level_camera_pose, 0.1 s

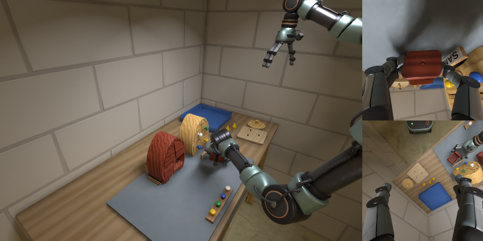R 454 170 888, 0 100 0, -95 0 -32, 126, tips 0 -75 146, 12 74 147, -12 74 147. L 195 614 768, 12 81 57, -93 -11 35, 65, tips 0 41 145, 12 -40 147, -12 -41 147. Base. Camera 1520, 1 47 88, 100 -1 0
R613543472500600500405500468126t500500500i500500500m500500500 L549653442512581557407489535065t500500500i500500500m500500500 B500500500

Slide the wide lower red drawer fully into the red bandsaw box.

R614543472500600500405500468126 L549653442512581557407489535049t500472494i500522496m500523496
